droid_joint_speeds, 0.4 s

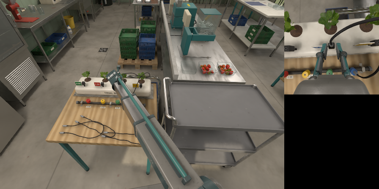R joints -18 86 148 128 -25 -53 41, 890 197 155, 63 -15 -76, -23 -97 0, 27. Torso joints 691. Base. Camera 34 158 882, 69 -11 -72, -15 -99 0

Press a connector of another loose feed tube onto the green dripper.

[-0.02, 0.05, -0.012, -0.012, 0.01, -0.05, -0.01, 0.72, 0.000, 0.000, 0.000, 0.000]
